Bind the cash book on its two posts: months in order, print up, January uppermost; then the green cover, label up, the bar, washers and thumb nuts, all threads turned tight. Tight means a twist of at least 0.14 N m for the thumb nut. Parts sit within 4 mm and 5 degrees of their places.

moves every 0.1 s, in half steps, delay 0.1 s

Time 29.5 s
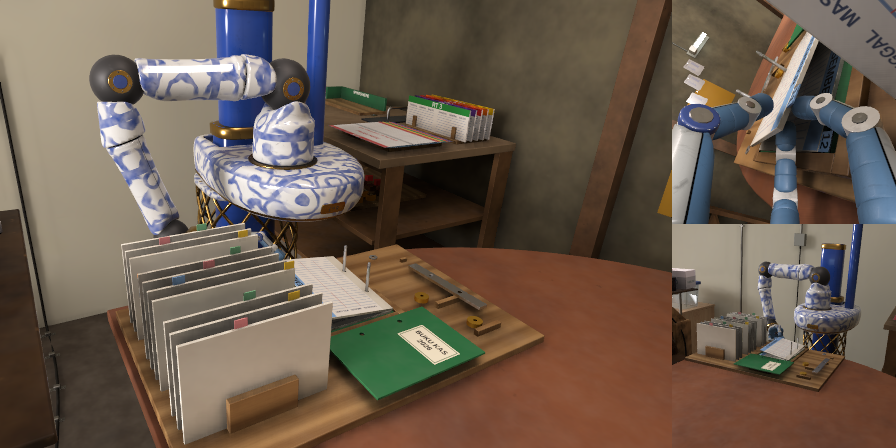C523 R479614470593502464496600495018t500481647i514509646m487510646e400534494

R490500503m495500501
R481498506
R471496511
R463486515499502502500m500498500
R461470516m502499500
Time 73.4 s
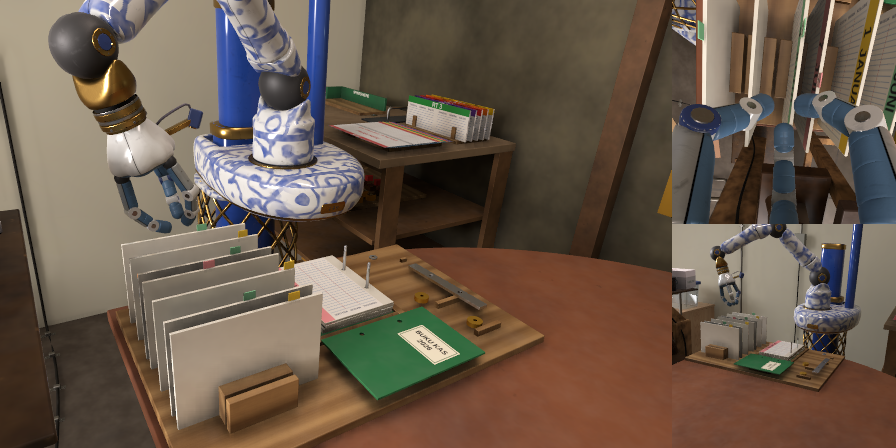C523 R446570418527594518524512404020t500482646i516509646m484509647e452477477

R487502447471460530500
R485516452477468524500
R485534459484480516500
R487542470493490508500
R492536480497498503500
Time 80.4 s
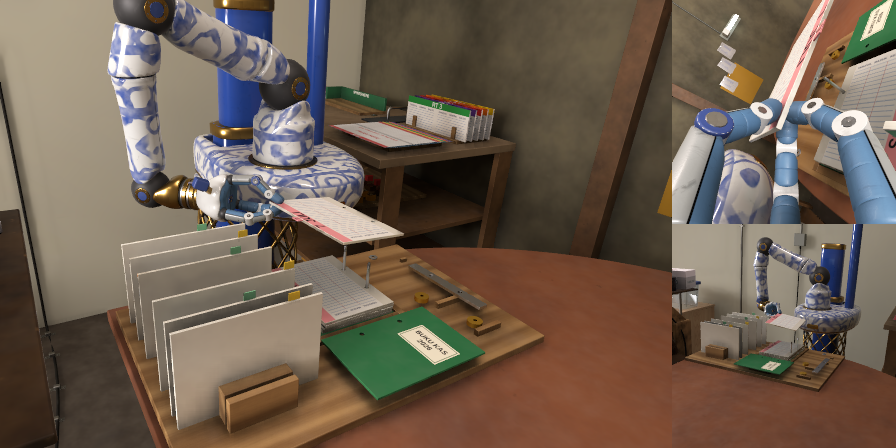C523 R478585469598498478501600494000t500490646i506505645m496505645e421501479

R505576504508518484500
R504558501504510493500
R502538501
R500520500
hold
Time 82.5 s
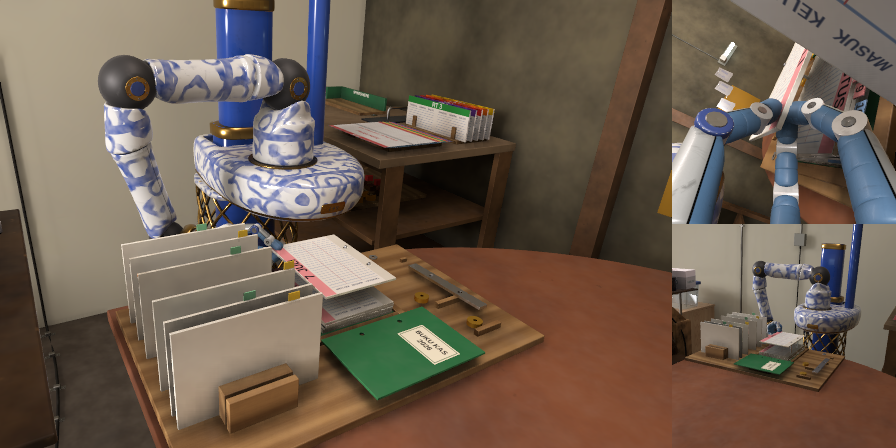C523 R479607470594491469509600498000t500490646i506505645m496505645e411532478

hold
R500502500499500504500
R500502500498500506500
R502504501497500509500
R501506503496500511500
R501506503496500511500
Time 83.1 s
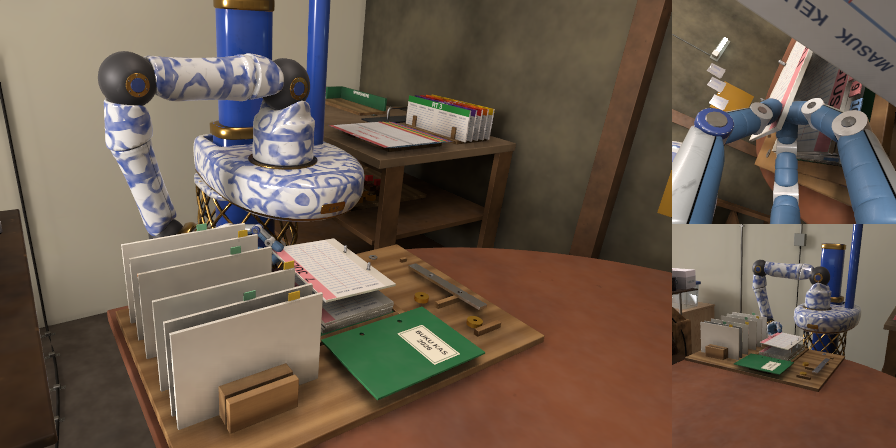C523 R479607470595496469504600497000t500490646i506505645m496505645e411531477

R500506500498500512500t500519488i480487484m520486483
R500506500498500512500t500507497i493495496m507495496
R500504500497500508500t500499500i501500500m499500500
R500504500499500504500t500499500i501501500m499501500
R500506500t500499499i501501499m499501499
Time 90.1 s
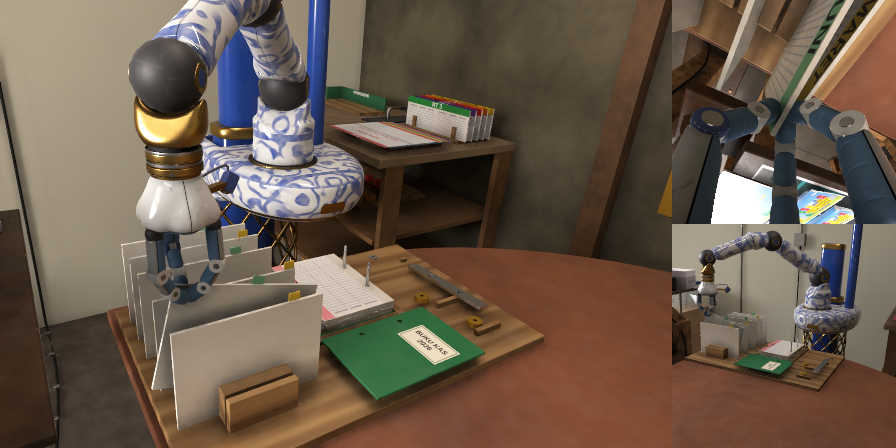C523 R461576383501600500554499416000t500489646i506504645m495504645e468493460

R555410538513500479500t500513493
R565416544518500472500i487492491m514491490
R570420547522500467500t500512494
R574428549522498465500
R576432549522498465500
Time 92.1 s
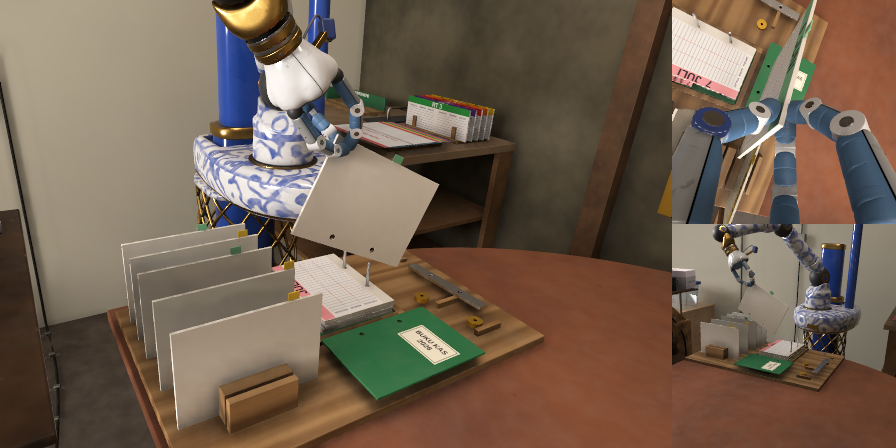C523 R505538414552579533547505412000t500489646i506504645m496504645e469476473

R475504548530542510500t500523485
R472504550533544509500
R472504552536544506500i474484477
R472504552537542502500
R472506552537542498500
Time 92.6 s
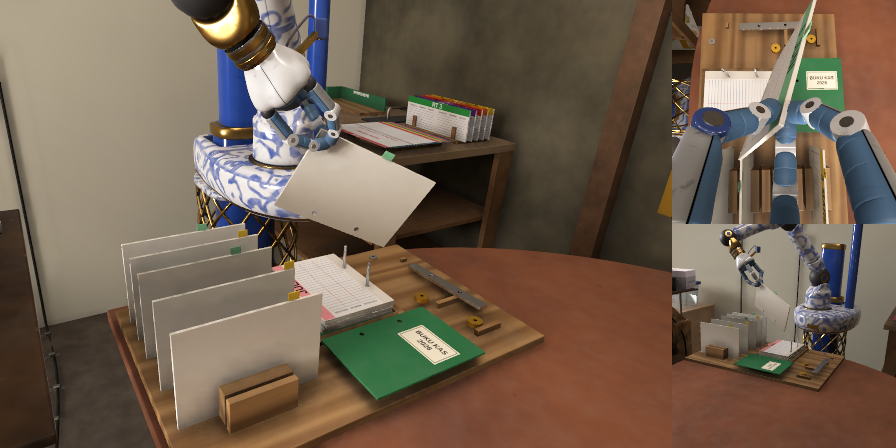C523 R499539427560573533510534406000t500489646i506504645m496504645e467468483

R472508552535542495500
R472510552536542493500
R472516552537542491500
R472524552536542489500
R472532552535542485500
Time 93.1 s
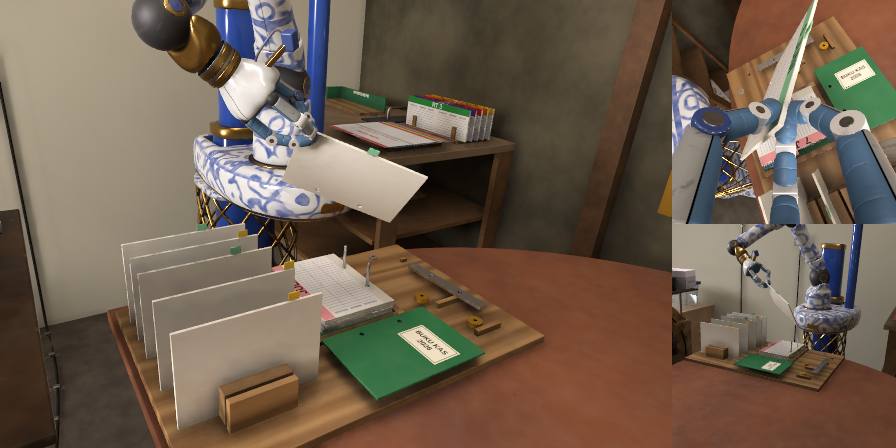C523 R492542441576559528479562424000t500489646i506504645m496504645e463464490

R472544552534542482500
R472552552532542481500
R472556552531542479500
R473560554529540476500
R471564553528540474500
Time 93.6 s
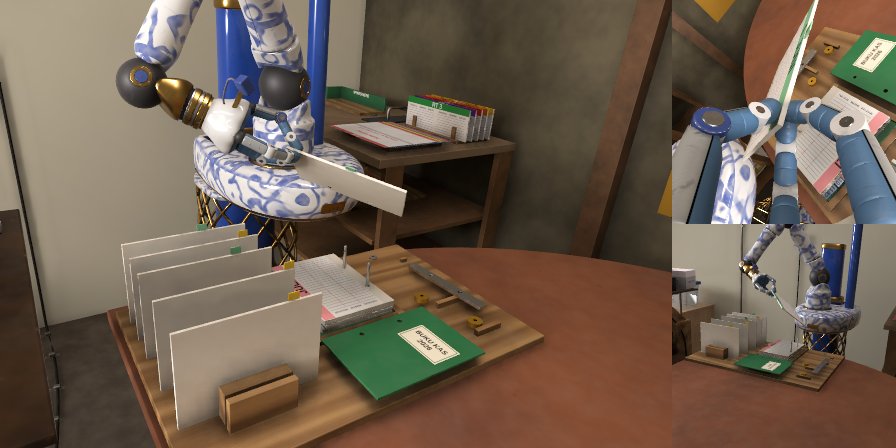C523 R486554454592538509469584456000t500489646i506504645m496504645e456465491

R473566554524540472500
R475572553523542470500
R476580551521542469500
R481586544520540467500
R488588536515540467500
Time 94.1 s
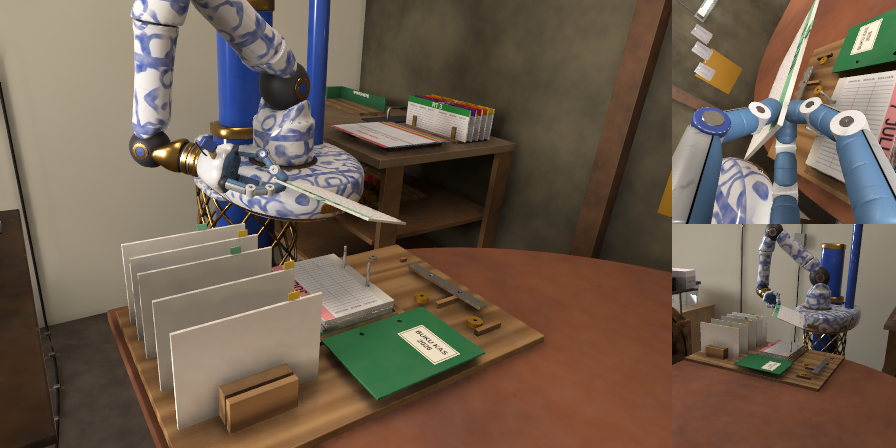C523 R479572466597513478483597485000t500489646i506504645m496504645e436481482

R496590524514538467500
R504586514510536470500
R506580506508526477500
R503572503505518487500
R501554503
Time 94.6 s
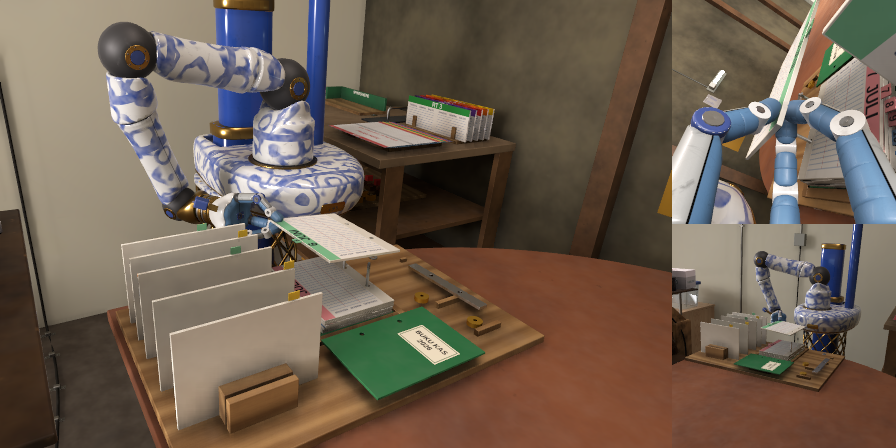C523 R479594470587492450507600496000t500489646i506504645m496504645e412519479

R502536501503502499500
R500518500
R500506500500500500500
R500500500
hold
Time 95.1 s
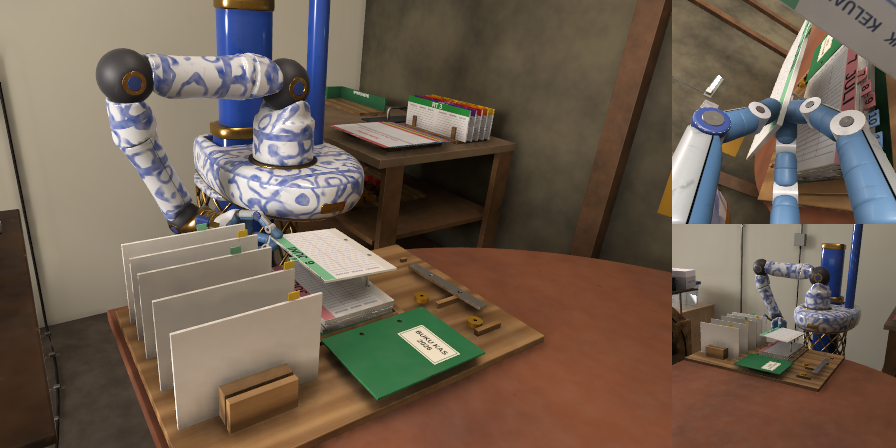C523 R479601470585491448508600497000t500489646i506504645m496504645e410530480

hold
R500504500503500499500
R500510500505498498500
R500514500508498496500
R500516500508498494500
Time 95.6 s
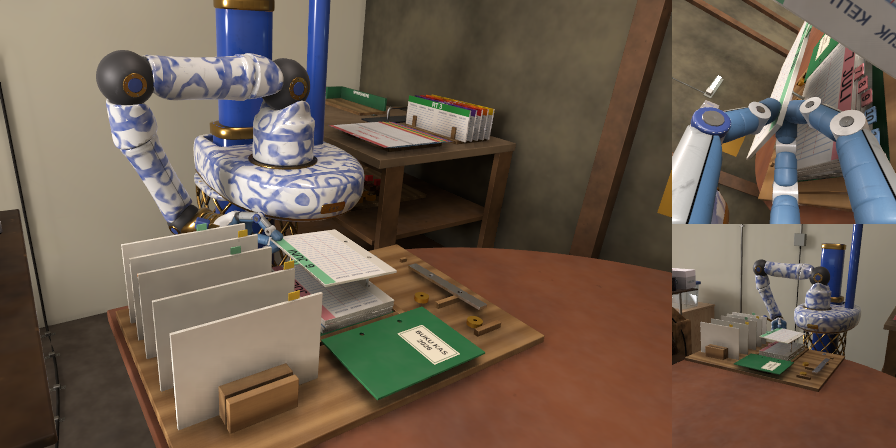C523 R479602470586492449509600499000t500489646i506504645m496504645e410530479

R500516500
R501514498503500499500
R501512498
R500510500
hold
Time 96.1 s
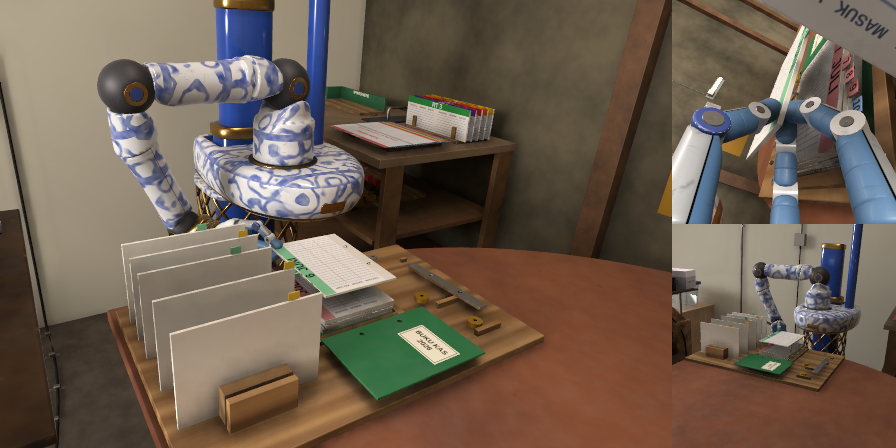C523 R479606470586492449511599503000t500489646i506504645m496504645e410534479

hold
R500500500
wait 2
R500500500499500504500
R500502500497500508500
R500504500498500512500
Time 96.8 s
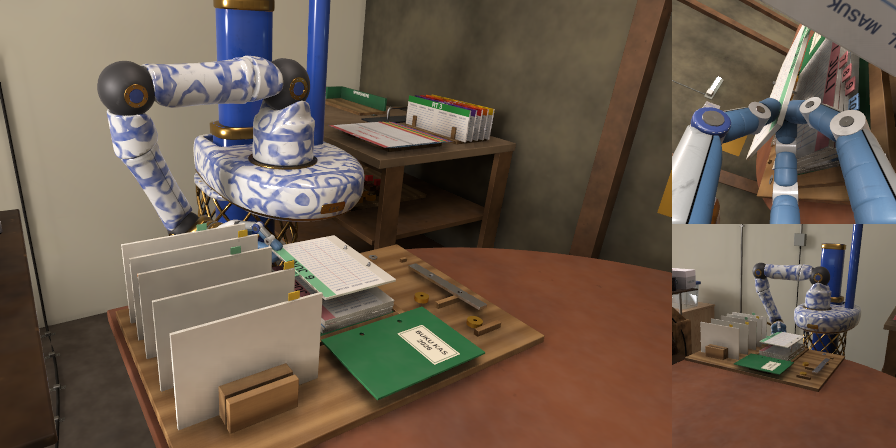C523 R479607470586493449509600503000t500489646i506504645m496504645e410535479

R500504500499500515500t500518490i479488484m520486484
R500504500497500514500t500506497i492496495m508495495
R502504501498500512500t500499500i501500500m500501500
R502506501t500499500i501500500m499501500
R500506500t500499499i501500499m499501499
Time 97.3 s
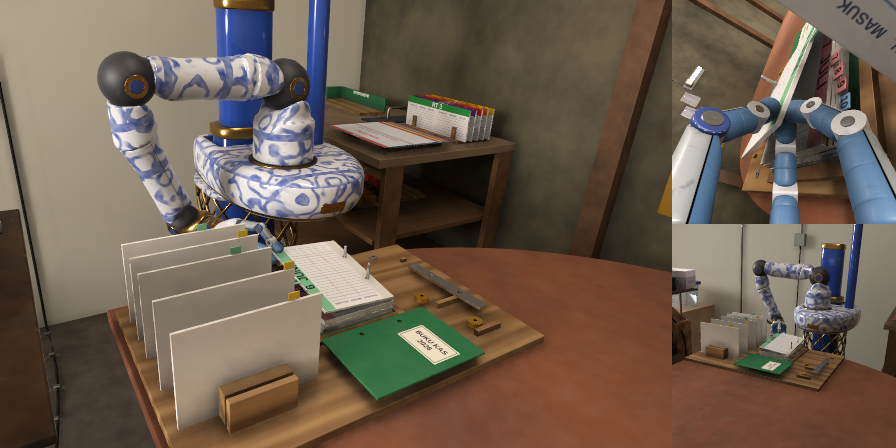C523 R479608470586502449498600501002t500488646i507505645m495504645e411530478

Rt500498499i501501499m498501499
Rt500495500i505502500m494503500
Rt500494500i506503501m492503501
Rt500497501m491503502
R500500500i504502501m492502501
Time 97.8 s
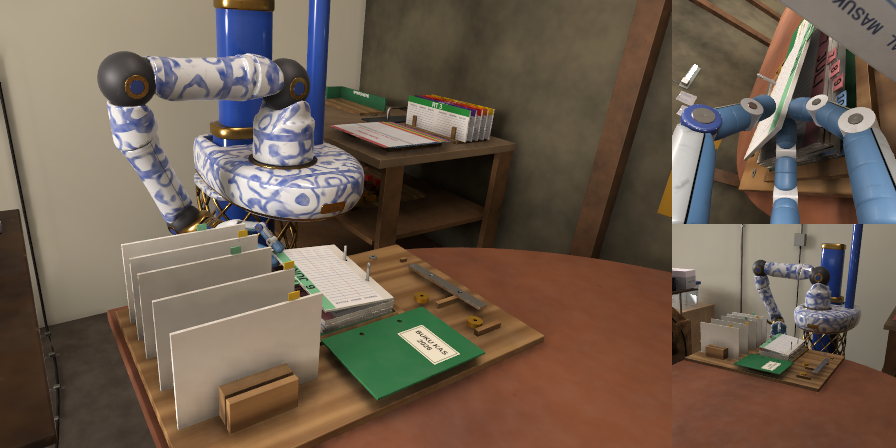C523 R479609470586503449497600501013t500482646i512507645m490508645e411531478

R497500501m494501501
R490500503m496500501
R481498506
R471498509
R466488514499498502500m500498500
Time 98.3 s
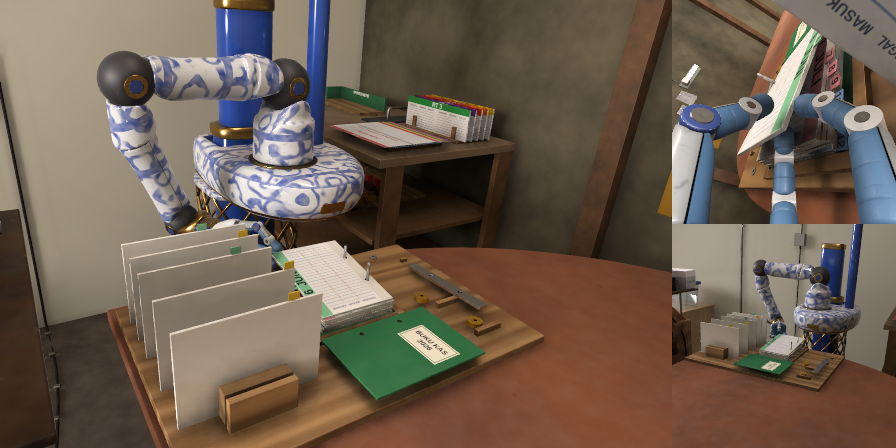C523 R477609471586503449497600501022t500482647i515509646m482511647e410531479

R461472516497496503500m501498500
R461444514494494506500m502498499
R466414507492490510500m503499499
R469390498489486513500m502500499
R471380492486482516500
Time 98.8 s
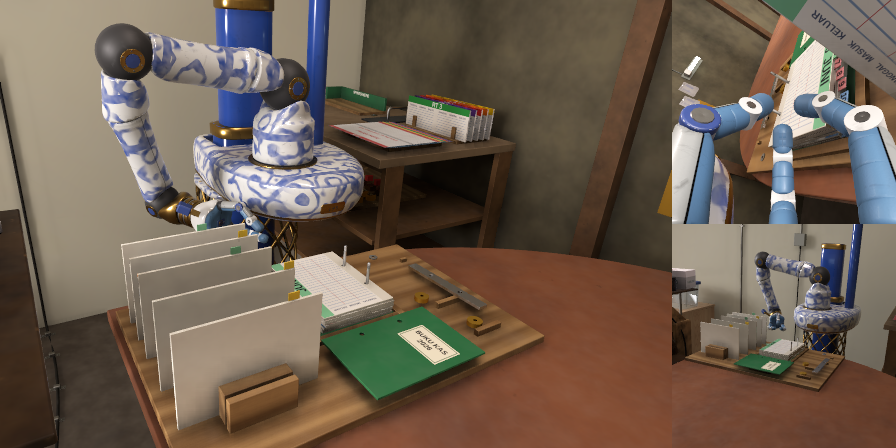C523 R467598474588506452492600498021t500482647i515509646m483509647e411516482

R472396484481474519500
R472422478477468524500
R469452468472460526500
R468474464469456529500
R467486459468454531500
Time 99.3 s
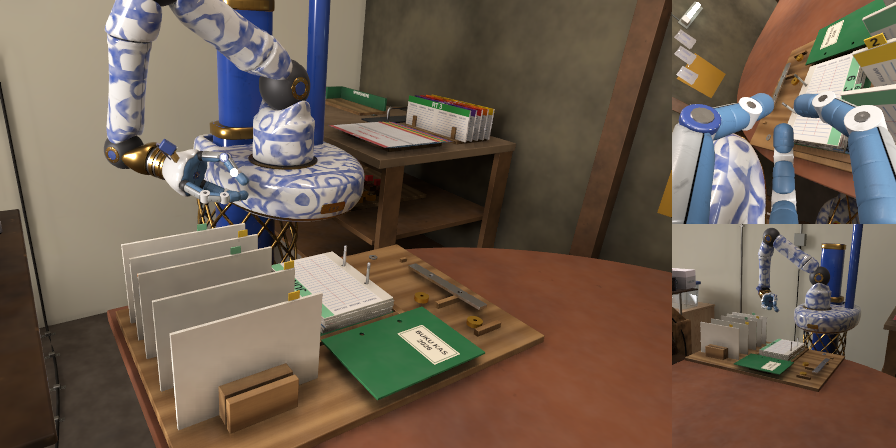C523 R460576470595518473475594476020t500482647i515509646m484509646e425487485

R469490460468454531500
R469490462468452531500
R469490462466452531500
R469490462468454531500
R469490462467454533500
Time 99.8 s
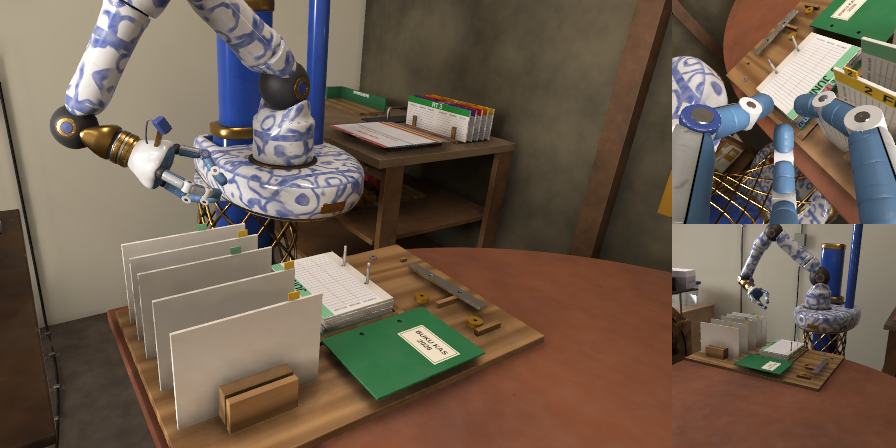C523 R451573461591542505470573439020t500482647i515509646m484509646e435481483

R471490462467454533500
R471490462467454533500
R470490464468454531500
R470490464467452533500
R472492465467452533500
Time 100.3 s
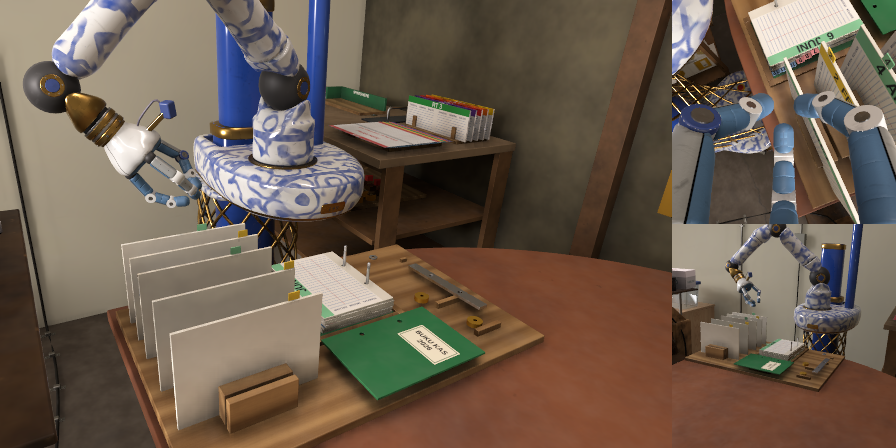C523 R442572452568570523485544411020t500482647i515509646m484509646e443476483

R472490465467454533500
R469490466467454533500
R471490467467454533500
R471492467467454533500
R471492467467454533500
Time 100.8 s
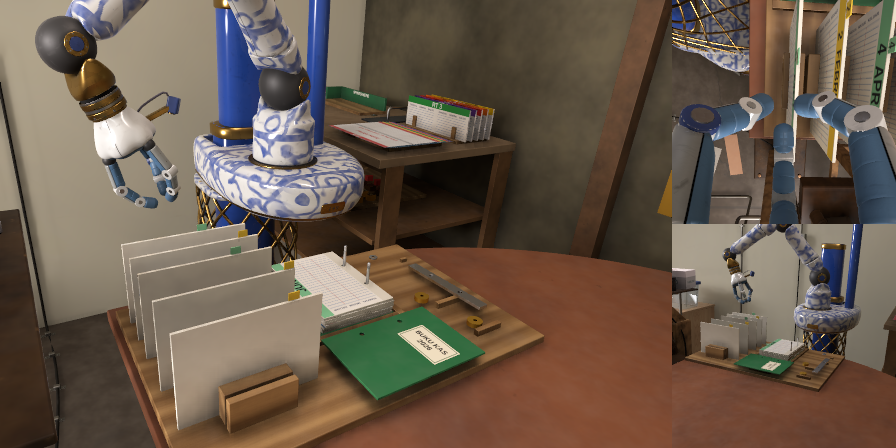C523 R433570443534592521517516403020t500482647i515509646m484509646e452469486

R471494469470456532500
R473500467471458528500
R475518468478468522500
R481534470487480514500
R485540476493492508500
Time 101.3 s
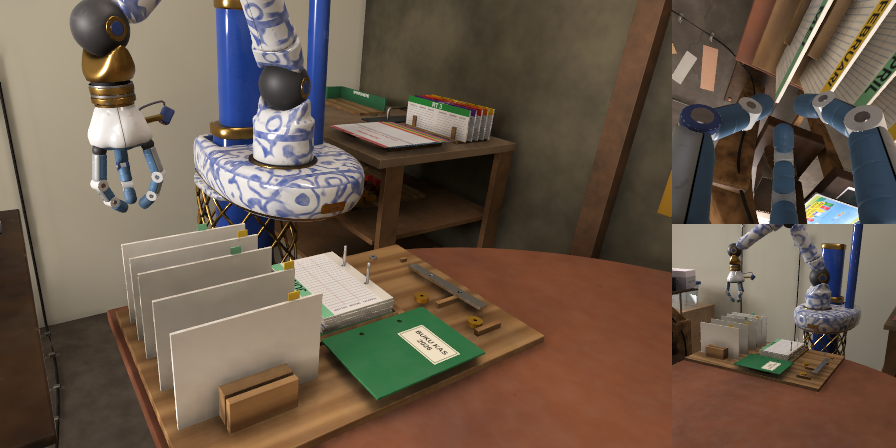C523 R425571434504600503550500414020t500482647i515509646m484509646e457465491

R491534482
R496520492
R499508496
hold
hold
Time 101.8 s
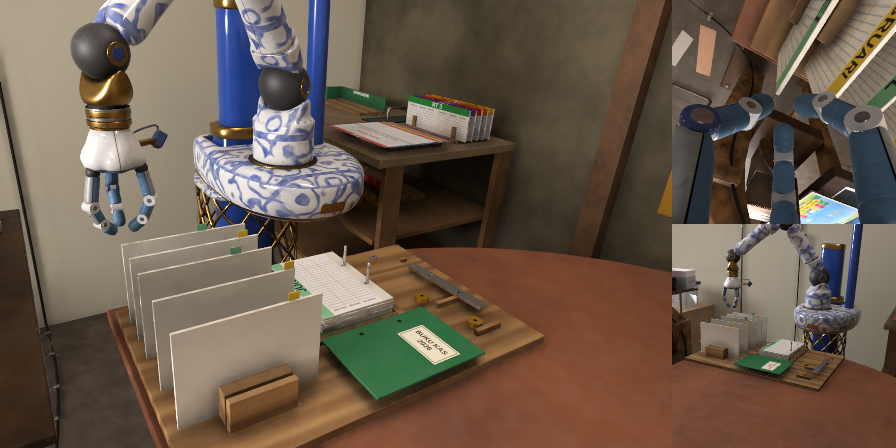C523 R422578430501600500554500416020t500482647i515509646m484509646e455468487

R487498494
R474498485
R455500472
R445500464
R450500468
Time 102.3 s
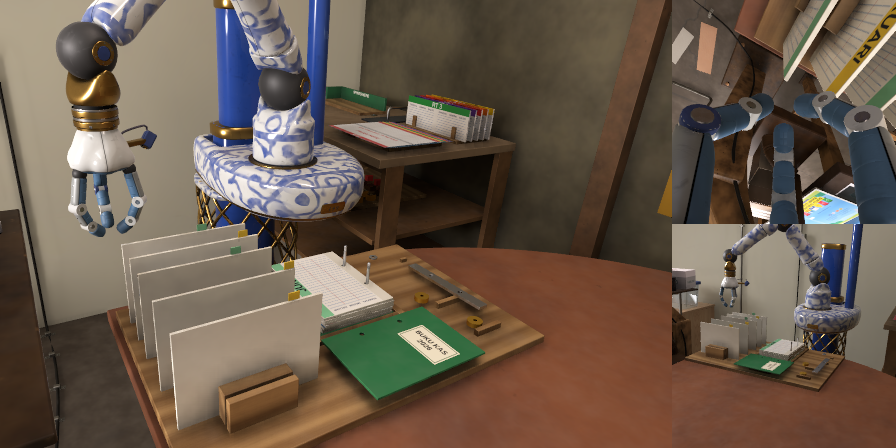C523 R417578427501600500553500415020t500482647i515509646m484509646e453470485

R464500477
R481500487
hold
hold
hold
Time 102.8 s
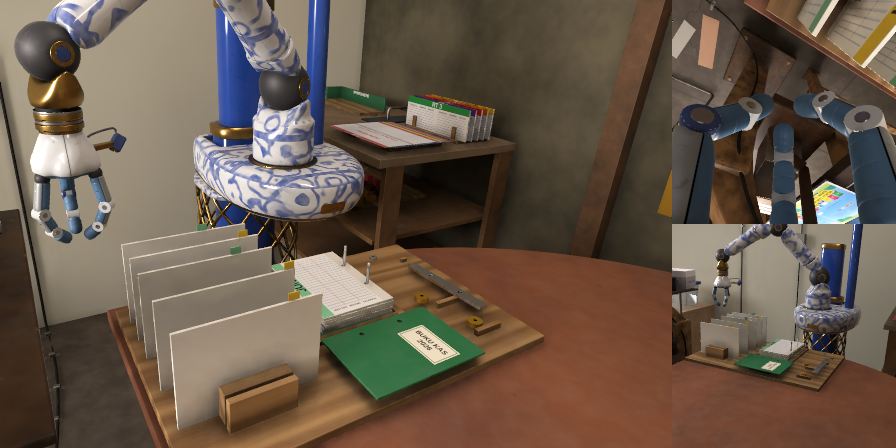C523 R409578422501600500553500415020t500482647i515509646m484509646e448475481

R512498508
R528498518
R547498531
R557500537
R550500532
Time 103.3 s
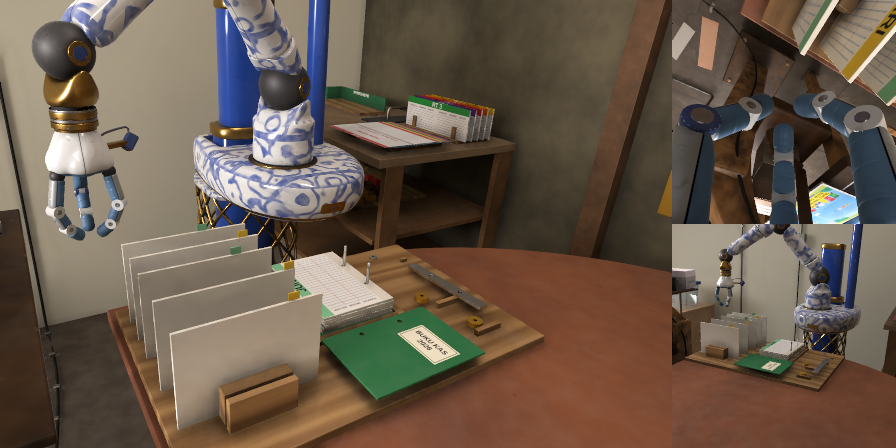C523 R414578425500600500553499415020t500482647i515509646m484509646e451472483

R536500523
R519500513
hold
hold
hold
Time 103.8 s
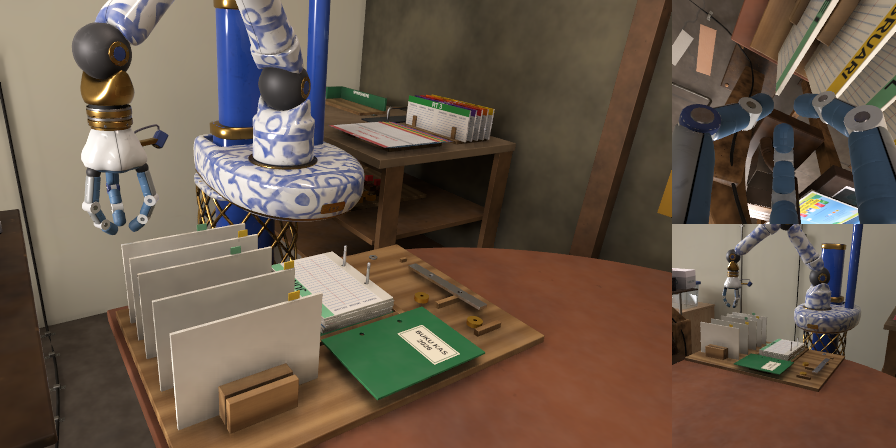C523 R423578430500600500553499415020t500482647i515509646m484509646e455468487

R488500492
R474500483
R455500472
R443500463
R448500467
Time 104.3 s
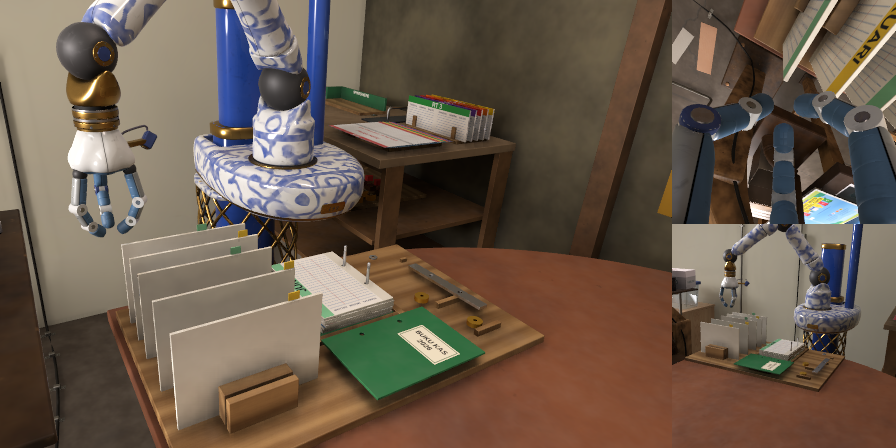C523 R417578427501600500553500415020t500482647i515509646m484509646e453470485

R464500477
R483498488
hold
hold
hold
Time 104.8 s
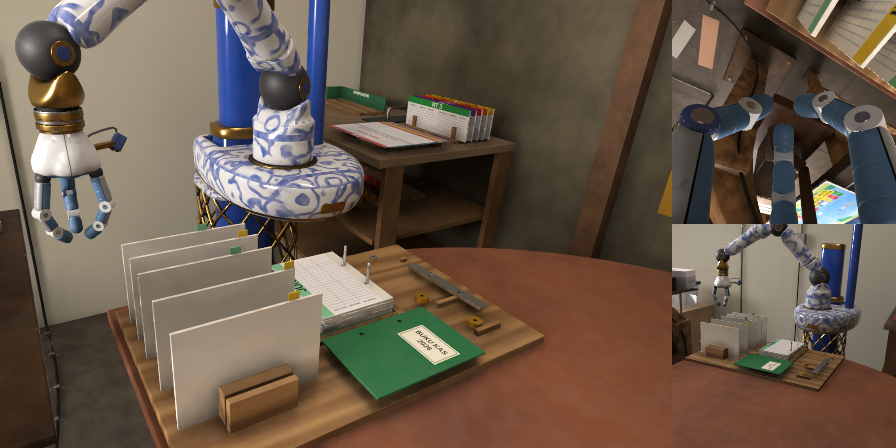C523 R409578422501600500553500415020t500482647i515509646m484509646e448475481

R512500508
R526500517
R545498528
R557498537
R552500533
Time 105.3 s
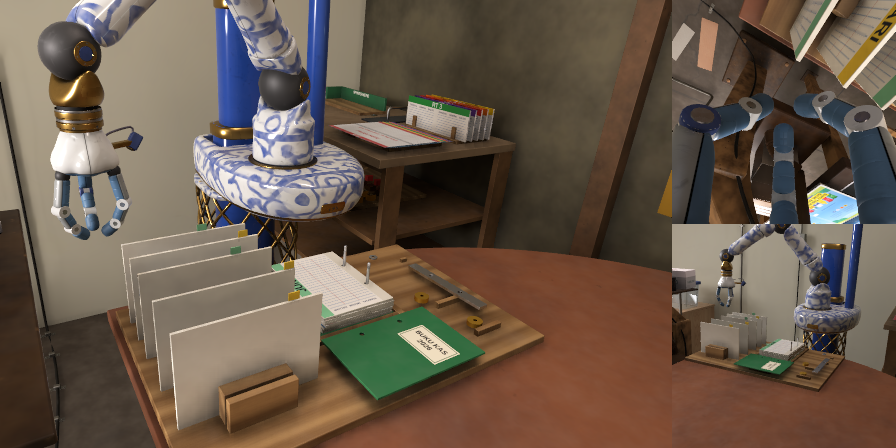C523 R416578426500600500553499415020t500482647i515509646m484509646e451472483

R536500523
R517500512
hold
hold
hold
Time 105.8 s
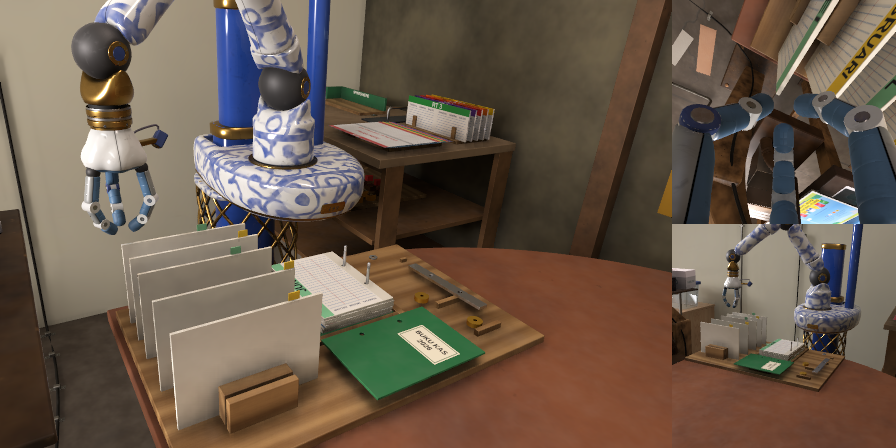C523 R422578430500600500553499415020t500482647i515509646m484509646e455468487

R508518507
R516534514
R513542511
R505540504t500503500i498499500m502499500
R500534500t500505500i496498500m504498500
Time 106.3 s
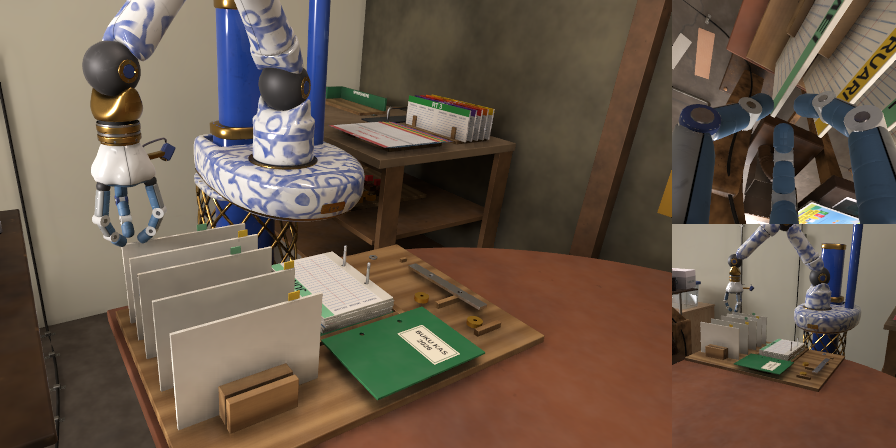C523 R425585432501600500553500415020t500482647i515509646m484509646e455469486

R500526500t500505500
R500516500t500505500i496498500m504498500
R500510500t500505500i496497500m504498500
Rt500505500i496497500m504498500
Rt500500499i500499500m504497500
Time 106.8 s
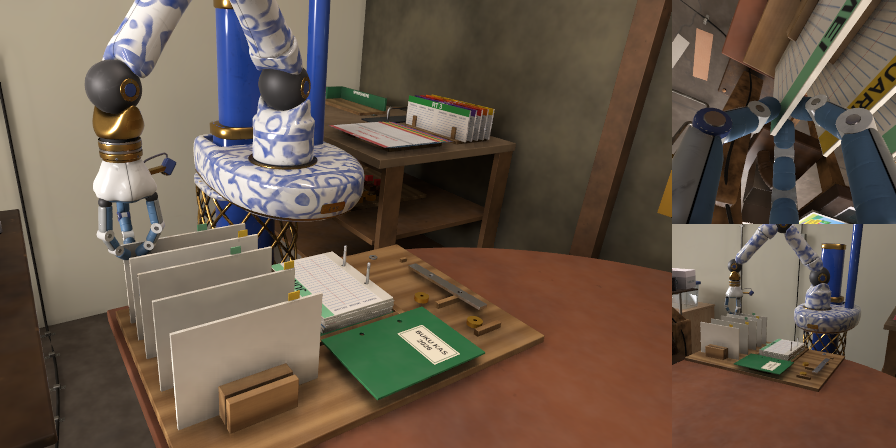C523 R425590432501600500553500415008t500489647i510506647m489507647e454471483

Ri501500500m504497500
Rm505496499
Rm505496500
R500492500t500506498i493496497m507495496
R501482503t500514493i483490489m516490488
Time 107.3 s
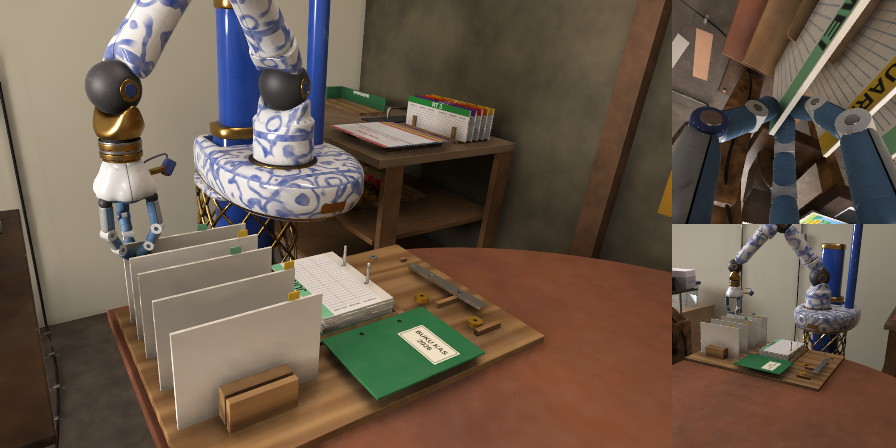C523 R425590432501600500553500415006t500487647i511506647m493505648e454471483

R505462504t500520489i477487483m522486481
R510442508t500517490i481489486m518488484
R521422513t500516491i483490488m517489487
R533410522503498497500t500515492i484490489m515489488
R545406530508498490500t500514493i485491490
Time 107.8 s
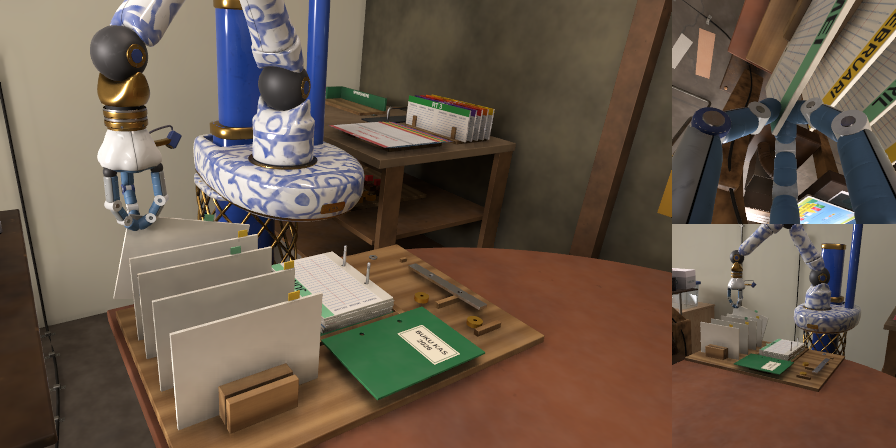C523 R428576434500600500553499415000t500489646i506504645m496504645e458465490

R555410536510500484500m515490489
R566416542514500477500t500514493i486491491
R574420549517500474500m514490490
R576426549518498472500
R580432551518498472500
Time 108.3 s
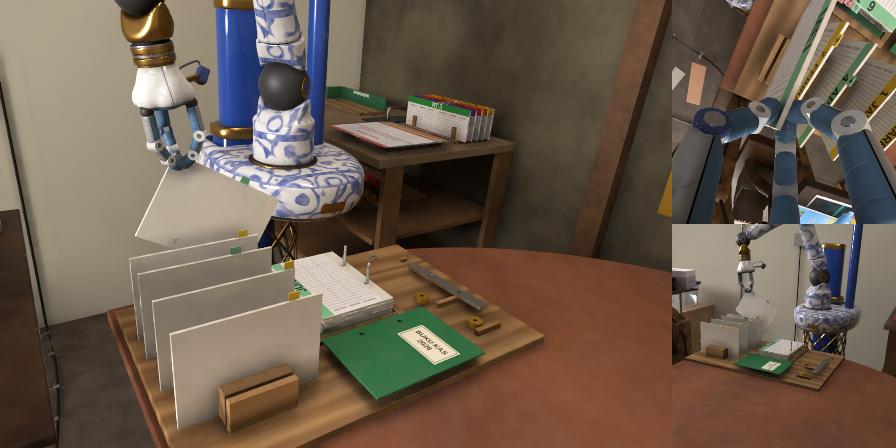C523 R444554445516598509553499415001t500489646i507504645m496504645e464457504

R581444553517500474500t500513493
R583456554517500476500
R581464553516500478500i486492491
R578468550513500479500
R561474538510500482500
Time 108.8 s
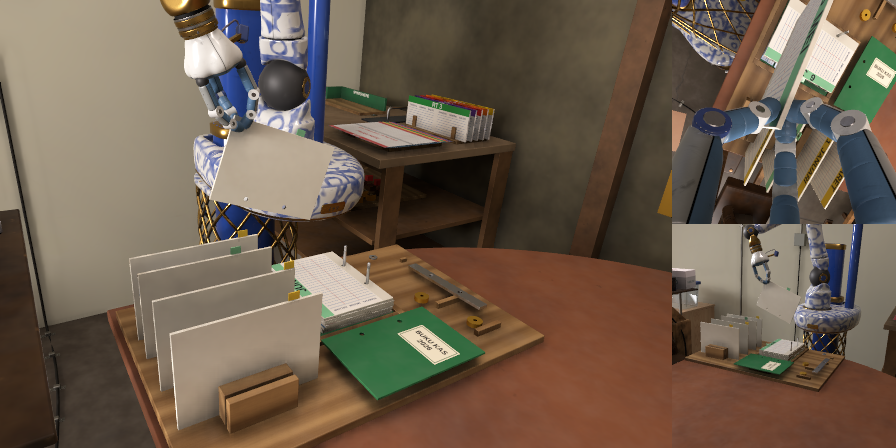C523 R466541459535591522553500415001t500489647i507504645m496504646e469454515

R541482527508500488500
R521492513
hold
hold
R501500498501498498500
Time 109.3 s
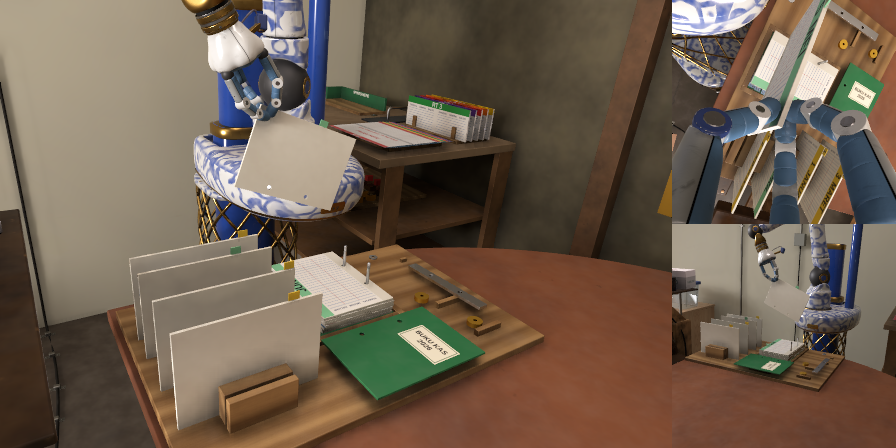C523 R473538464541588525553500415001t500489646i507504645m496504646e471453519

hold
R500498500501500498500
hold
Rt500516491i483490488m517489487
R500500500506506502500t500523485i475485479m525484478
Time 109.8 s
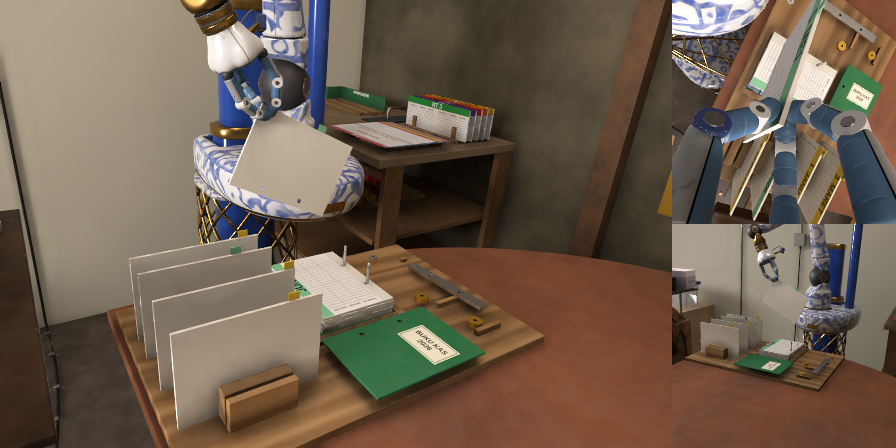C523 R473538463541587526554499416001t500489646i507504645m496504646e471453519

R502502501511516504500t500524484i474484477m526483476
R501504503519528507500t500524484i474484477
R502504505526538509500
R502504505531542509500m526483476
R503504503533544507500
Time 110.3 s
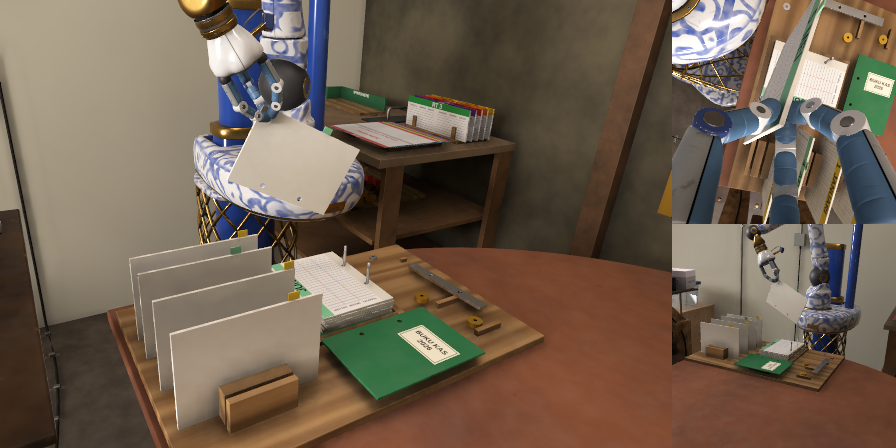C523 R474539464543585530534516407000t500490646i506504645m496504645e470453517

R502504505536546506500
R502504505537546502500
R501506504535544497500
R501508504535544495500
R501512504537544491500
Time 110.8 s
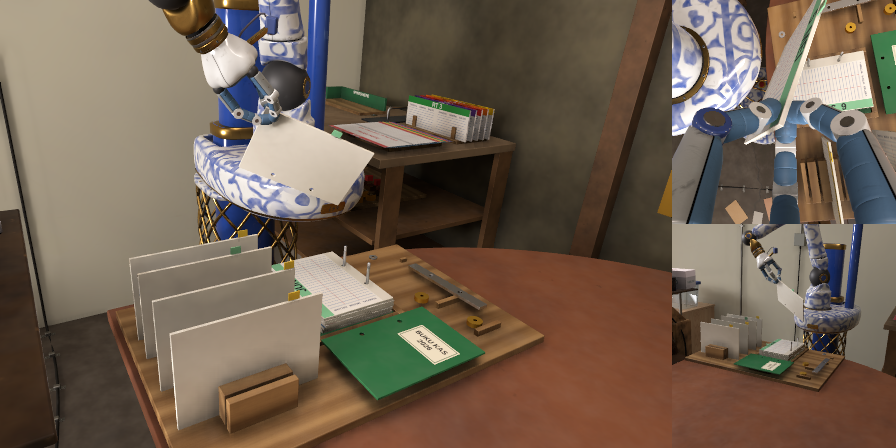C523 R475540466554576536495546411000t500490646i506504645m496504645e468455511

R502516507536544489500
R500524506534544486500
R500532506535544485500
R500542506534544482500
R500550506531544479500
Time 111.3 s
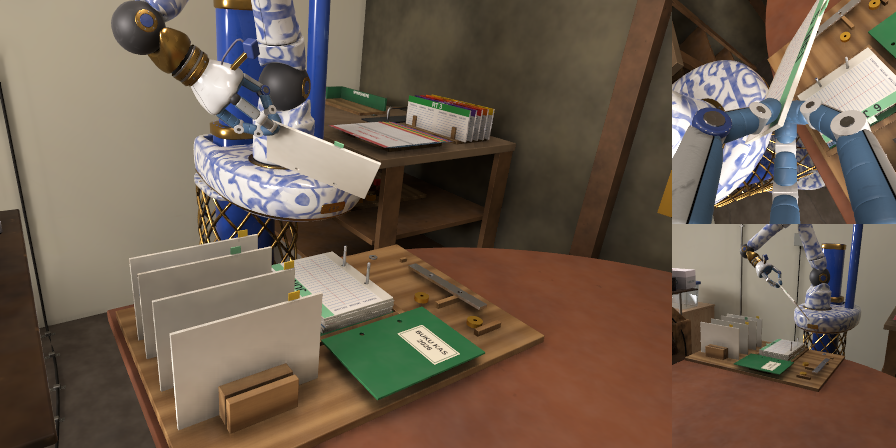C523 R476546467576557532471573438000t500490646i506504645m496504645e463458502

R501556509529542478500
R501560509527542476500
R501562509526542473500
R501564509525544471500
R503572510523544470500
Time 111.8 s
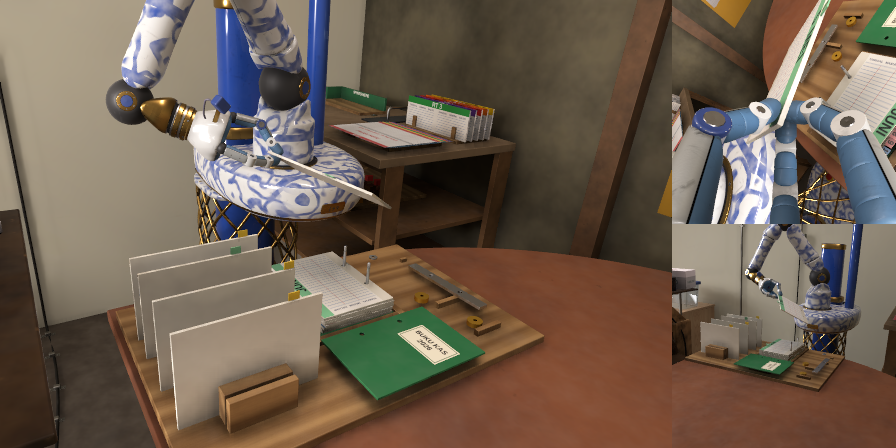C523 R477560468594532510472592471000t500489646i506504645m496504645e451468489

R503578510519544469500
R503584510517542468500
R503588510515542467500
R506590508514542467500
R506586508510540470500
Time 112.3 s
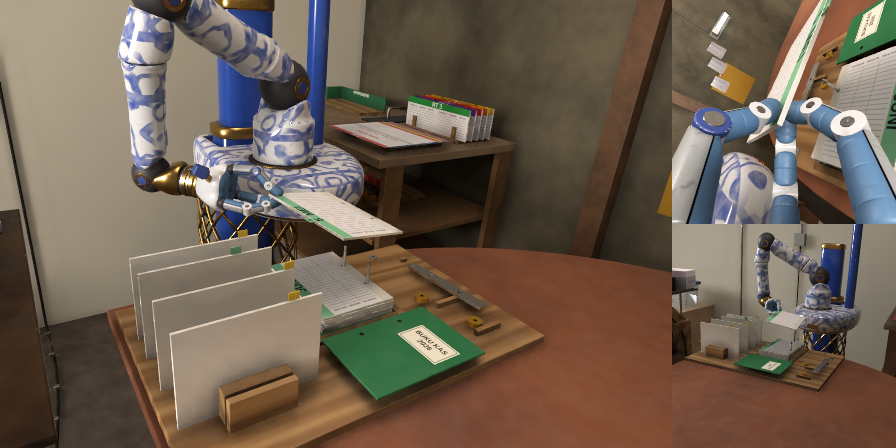C523 R478581469597504475495600494000t500489646i506504645m496504645e429495475

R506580506506530477500
R505572504505518487500
R504556501502508494500
R500538500501504498500
R500520500
